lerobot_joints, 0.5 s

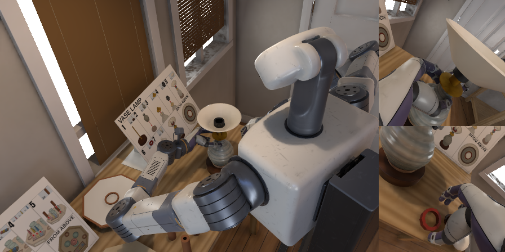R joints 75 71 -119 124 16 -37 71, 417 -257 58, 0 0 -100, 93 36 0, 70, tips 15 4 125, 24 89 126, 6 89 125, -10 40 66, -22 39 59. L joints 47 28 -75 86 132 -35 -7, 453 -94 157, -60 -73 -31, -77 64 0, 36, tips 15 -20 124, 24 -69 126, 6 -73 125, -10 -43 56, -22 -42 51. Torso joints 770. Base. Camera -247 485 1066, 62 -40 -67, -61 -79 -9
{"right_j1.pos": 75.2, "right_j2.pos": 71.1, "right_j3.pos": -119.3, "right_j4.pos": 124.0, "right_j5.pos": 16.4, "right_j6.pos": -37.2, "right_j7.pos": 71.5, "right_grip.pos": 73, "right_thumb_x.pos": 14.8, "right_thumb_y.pos": 3.8, "right_thumb_z.pos": 124.6, "right_index_x.pos": 24.1, "right_index_y.pos": 89.2, "right_index_z.pos": 125.7, "right_middle_x.pos": 6.3, "right_middle_y.pos": 89.0, "right_middle_z.pos": 125.4, "right_ring_x.pos": -10.0, "right_ring_y.pos": 40.2, "right_ring_z.pos": 66.2, "right_little_x.pos": -21.7, "right_little_y.pos": 39.2, "right_little_z.pos": 59.1, "left_j1.pos": 47.5, "left_j2.pos": 28.2, "left_j3.pos": -74.7, "left_j4.pos": 85.8, "left_j5.pos": 131.7, "left_j6.pos": -35.3, "left_j7.pos": -6.8, "left_grip.pos": 37, "left_thumb_x.pos": 14.6, "left_thumb_y.pos": -20.4, "left_thumb_z.pos": 123.9, "left_index_x.pos": 24.3, "left_index_y.pos": -69.4, "left_index_z.pos": 125.5, "left_middle_x.pos": 6.4, "left_middle_y.pos": -72.7, "left_middle_z.pos": 125.5, "left_ring_x.pos": -9.7, "left_ring_y.pos": -43.3, "left_ring_z.pos": 55.9, "left_little_x.pos": -22.1, "left_little_y.pos": -41.9, "left_little_z.pos": 50.5, "t1.pos": 770.3, "forward.pos": 0.0, "left.pos": 0.0, "turn_left.pos": 0.0}

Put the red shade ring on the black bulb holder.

{"right_j1.pos": 69.6, "right_j2.pos": 68.4, "right_j3.pos": -117.7, "right_j4.pos": 119.4, "right_j5.pos": 10.7, "right_j6.pos": -35.6, "right_j7.pos": 76.1, "right_grip.pos": 73, "right_thumb_x.pos": 14.8, "right_thumb_y.pos": 3.4, "right_thumb_z.pos": 124.1, "right_index_x.pos": 23.7, "right_index_y.pos": 88.8, "right_index_z.pos": 125.9, "right_middle_x.pos": 6.3, "right_middle_y.pos": 89.1, "right_middle_z.pos": 125.4, "right_ring_x.pos": -10.1, "right_ring_y.pos": 40.1, "right_ring_z.pos": 66.0, "right_little_x.pos": -21.4, "right_little_y.pos": 39.3, "right_little_z.pos": 59.1, "left_j1.pos": 47.6, "left_j2.pos": 28.3, "left_j3.pos": -74.9, "left_j4.pos": 86.0, "left_j5.pos": 131.6, "left_j6.pos": -34.9, "left_j7.pos": -6.3, "left_grip.pos": 22, "left_thumb_x.pos": 19.6, "left_thumb_y.pos": -45.5, "left_thumb_z.pos": 116.9, "left_index_x.pos": 22.4, "left_index_y.pos": -57.2, "left_index_z.pos": 122.4, "left_middle_x.pos": 5.4, "left_middle_y.pos": -58.8, "left_middle_z.pos": 120.6, "left_ring_x.pos": -9.8, "left_ring_y.pos": -43.5, "left_ring_z.pos": 55.9, "left_little_x.pos": -21.5, "left_little_y.pos": -41.0, "left_little_z.pos": 51.0, "t1.pos": 770.4, "forward.pos": 0.0, "left.pos": 0.0, "turn_left.pos": 0.0}
